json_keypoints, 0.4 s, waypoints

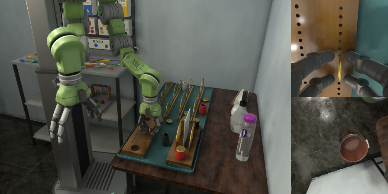R 202 -536 275, 0 0 -100, 48 88 0, 126, tips 18 -74 147, 18 74 147, -18 74 147, -18 -74 147. L 377 -194 47, 0 0 -100, 99 -17 0, 14, tips 18 15 147, 18 -14 147, -18 -14 147, -18 14 147. Base. Camera 511 -1138 698, -14 88 -45, 99 16 -1
{"right": {"points": [202.3, -536.3, 395.0, 166.9, -599.7, 274.8, 237.1, -471.6, 275.2], "thumb": [18.4, -73.8, 146.7], "index": [18.4, 73.7, 146.7], "middle": [-18.4, 73.7, 146.7], "ring": [-18.4, -73.7, 146.7]}, "left": {"points": [377.5, -194.0, 167.4, 393.7, -196.8, 47.4, 360.6, -191.1, 47.5], "thumb": [18.0, 15.1, 146.6], "index": [18.4, -14.5, 146.8], "middle": [-18.4, -14.1, 146.6], "ring": [-18.4, 14.0, 146.7]}, "base": [0.0, 0.0, 0.000]}

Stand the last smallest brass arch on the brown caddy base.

{"right": {"points": [202.5, -536.2, 394.5, 167.0, -599.7, 274.3, 237.3, -471.6, 274.8], "index": [18.4, 73.6, 146.7], "middle": [-18.4, 73.6, 146.7]}, "left": {"points": [378.0, -186.4, 196.8, 394.9, -189.3, 76.8, 360.8, -183.2, 76.8], "thumb": [18.0, 15.6, 146.6], "index": [18.4, -15.5, 146.8], "middle": [-18.4, -14.5, 146.6], "ring": [-18.4, 14.3, 146.6]}, "base": [0.0, 0.1, 0.000]}
